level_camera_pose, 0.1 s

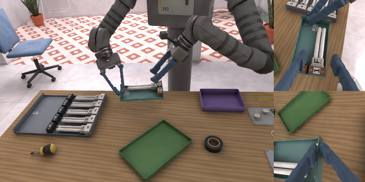R -120 516 713, 29 75 -60, -96 22 -18, 3. L 32 467 750, -67 74 1, 1 0 100, 52. Camera 624, -6 59 81, 100 9 0
R470629428529575440404522482003 L508617437433574501501500600052

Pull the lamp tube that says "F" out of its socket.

R470628428529574440404523482000
